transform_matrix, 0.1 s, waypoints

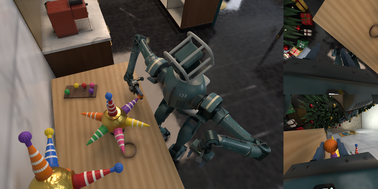R 183 -235 135, 26 97 1, -3 0 100, 38. L 335 337 269, 25 0 -97, 0 -100 0, 66. Base. Camera 764 387 1334, -40 -43 -81, -72 70 -1
right matrix: -0.966 -0.032 0.257 0.183 0.257 -0.001 0.966 -0.235 -0.031 0.999 0.009 0.135; gripper: 0.038
left matrix: 0.969 -0.003 0.248 0.335 -0.003 -1.000 -0.004 0.337 0.248 0.003 -0.969 0.269; gripper: 0.066
base: 0.000 0.000 0.000

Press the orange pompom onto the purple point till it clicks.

right matrix: -0.966 -0.032 0.256 0.182 0.257 -0.001 0.967 -0.235 -0.031 0.999 0.009 0.135; gripper: 0.050
left matrix: 0.969 -0.003 0.248 0.335 -0.003 -1.000 -0.004 0.338 0.248 0.003 -0.969 0.269
